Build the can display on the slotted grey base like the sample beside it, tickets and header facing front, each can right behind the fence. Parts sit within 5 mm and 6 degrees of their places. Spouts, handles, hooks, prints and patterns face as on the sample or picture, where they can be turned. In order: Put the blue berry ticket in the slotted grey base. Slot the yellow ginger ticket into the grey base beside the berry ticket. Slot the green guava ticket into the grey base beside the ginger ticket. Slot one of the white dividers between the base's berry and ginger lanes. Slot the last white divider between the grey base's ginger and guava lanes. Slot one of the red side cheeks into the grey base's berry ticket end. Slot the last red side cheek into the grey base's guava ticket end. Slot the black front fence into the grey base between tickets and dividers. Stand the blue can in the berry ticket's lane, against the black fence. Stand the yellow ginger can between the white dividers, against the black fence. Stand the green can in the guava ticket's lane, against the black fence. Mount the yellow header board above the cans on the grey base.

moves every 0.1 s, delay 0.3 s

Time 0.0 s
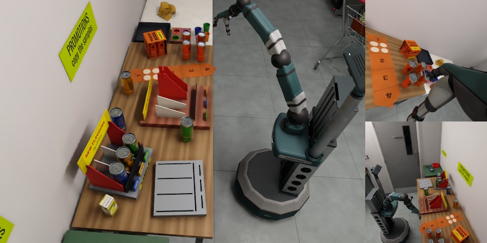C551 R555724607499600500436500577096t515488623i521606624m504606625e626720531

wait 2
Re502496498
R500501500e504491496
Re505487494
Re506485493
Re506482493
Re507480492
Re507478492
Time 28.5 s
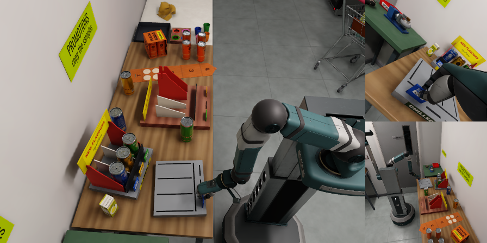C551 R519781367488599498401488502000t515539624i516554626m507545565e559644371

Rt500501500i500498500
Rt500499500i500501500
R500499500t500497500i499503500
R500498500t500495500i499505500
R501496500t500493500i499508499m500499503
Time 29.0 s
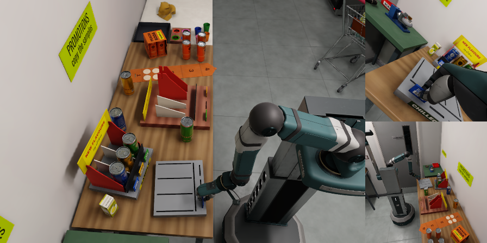C551 R519784367488599498401488502000t515538624i516555626m507545565e557647371

R501492500t500495500i499506499m500499505
R500487500t500498500m500501504
R500483501t500497500i500503500m500501503
R501484507500502499500t500498500m500500502
R503487514499505498500m500500502
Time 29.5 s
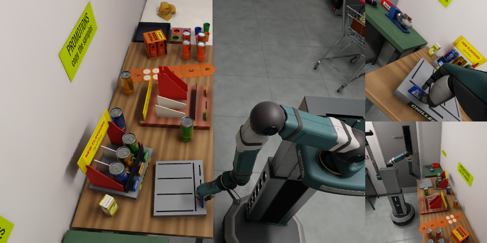C551 R519782367488599498401488502007t515531624i515562625m507544569e559644371

R504488520498507498500m500500502
R504487523498508497500
R504491521499507497500
R503495516499505498500m499499501
R502499509
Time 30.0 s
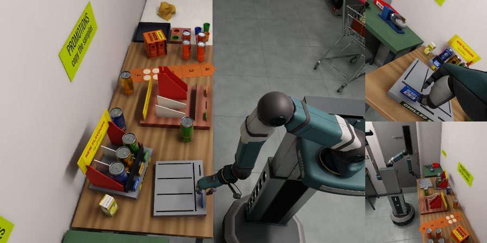C551 R520775371490599498401490507010t515529624i515565625m507545572e562638374

R501500504m500499501
hold
hold
hold
B497500500
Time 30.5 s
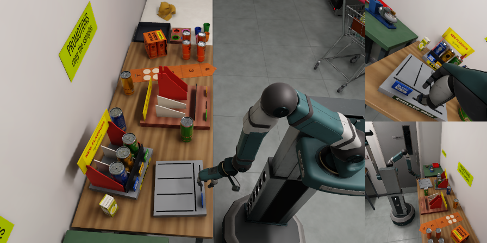C551 R522773378493600497401493515010t515529624i515565625m506543574e565635378

B491500501
B483500502
B475500503
B468500504
B462500505
B456500506
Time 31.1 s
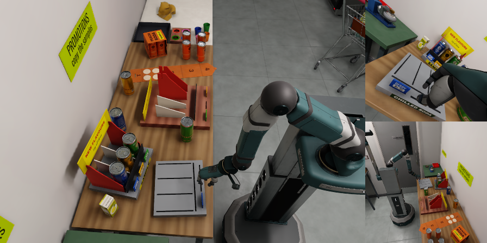C551 R522773381493600497401493515010t515529624i515565625m506543574e565635381

B450500506
B445499506
B440499506
B436499506
B432500505
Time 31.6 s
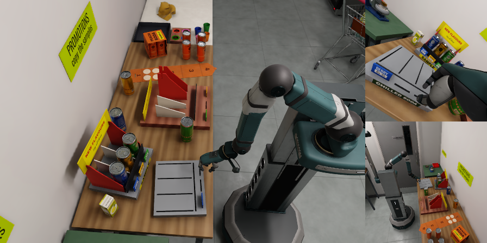C551 R524773400493600497401493514010t515529624i515565625m506543574e567635401

B429500506
B427500506
B425499508
B424499508
B423499507
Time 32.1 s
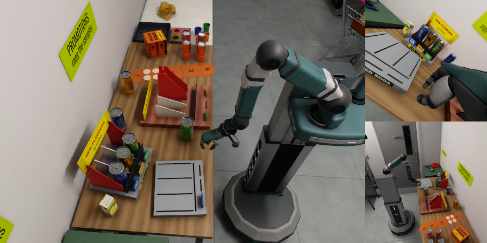C551 R527773431493600497401493512010t515529624i515565625m506543574e570635433

B424500505
B425500506
B427499507
B428499508
B432500506
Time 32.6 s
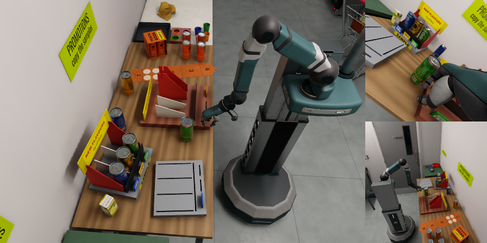C551 R530773471493600496401493509010t515529624i515565625m506543574e573635477

B435500504
B440500506
B445500506
B450500505
B456500505
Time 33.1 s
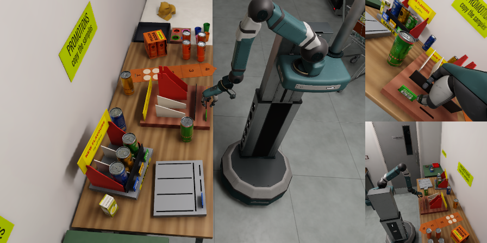C551 R532773501493600496400493507010t515529624i515565625m506543574e575635504

B462500504
B469500503
B476500502
B483500502
B490500501
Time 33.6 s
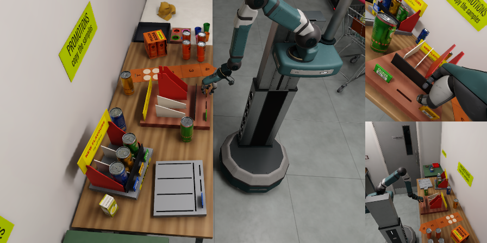C551 R532773525493600496400493505010t515529624i515565625m506543574e575635531

hold
hold
hold
hold
hold
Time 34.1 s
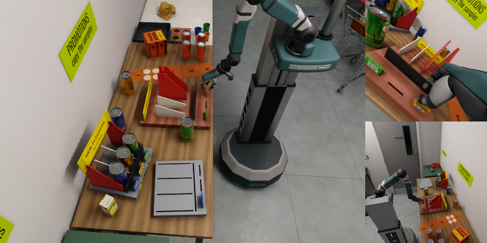C551 R533773531493600496400493504010t515529624i515565625m506543574e575635535

R501500509500503499500
R502500517499505498500
R502501523499507498500
R502502524499507498500
R501505516
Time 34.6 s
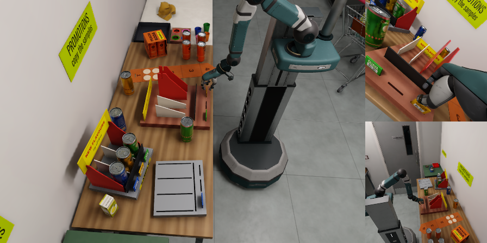C551 R533773532493600496400494506010t515529624i515565625m506543574e575635536

R501506507
R500505501
R500502500500500500500
hold
hold
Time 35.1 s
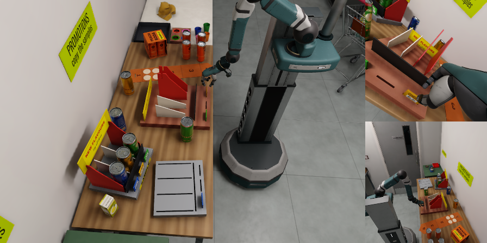C551 R534774540496600495401496514010t515529624i515565625m506543574e575636542

R500506499
R499513498
R499519498500500499500
R499521499t500504500i500496500
R500518500t500503499i500497499
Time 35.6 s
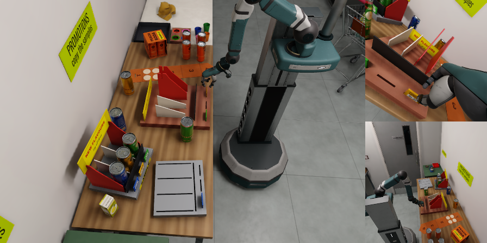C551 R534776540496600495401497514010t515529624i515565625m506543574e574637542

R501513500t500503500i500497500
R501507500t500502500i500498500
Rt500501501
Rt500502499i500497499
Rt500503500i500496500
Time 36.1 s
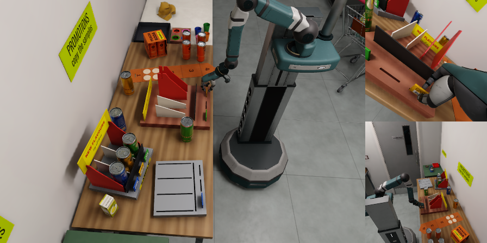C551 R533785540497600495401498514005t515533624i516561625m506543574e570645542

Rt500504500
Ri500497501
Rt500504500i501496500
Rt500504500i501495500
Rt500504500
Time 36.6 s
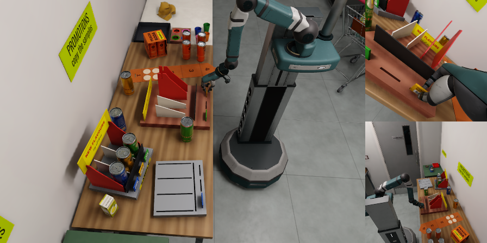C551 R533785540497600495401497514000t515537624i516557626m506543574e569646542

Rt500502499i500496499
Rt500506498i501492497m500500498
Rt501510496i502489495m500500497
Ri502490496m500500497
Rt501511496i502489496m500500497
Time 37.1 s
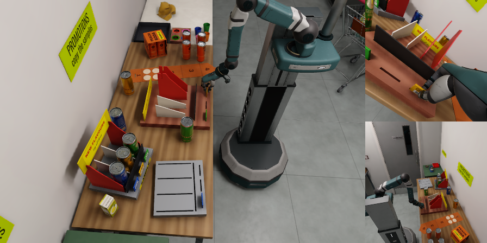C551 R533785540497600495401497514000t515538624i516554626m506543574e569646542

Rm500500497
Rt501510497m500500497
R500499500t501509497m500500497
R500495500t501508498i501491497m500500497
R500491500t501507498i501492498m500500497
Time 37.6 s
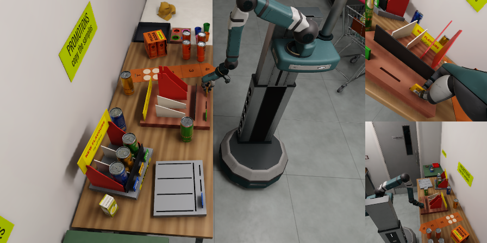C551 R533785540497600495401497514000t516539624i517554626m507543569e569646542

R500487500i501493498m500500497
R500485499t501506498m500501498
R499484499500500500500
R498483497i501494498m500501500
R494478494499500500500m500500501
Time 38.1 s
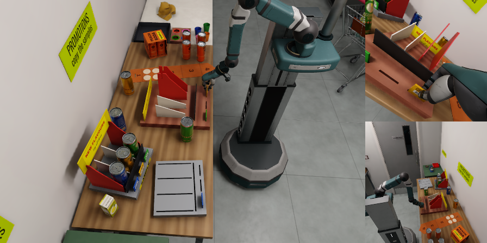C551 R533780540496600495401497514000t516539624i517554626m507544564e572641542

R492474490499499500500
R490472489498499500500m500500501
R491473489t501506498
R492479490m500500501
R494486492499499500500
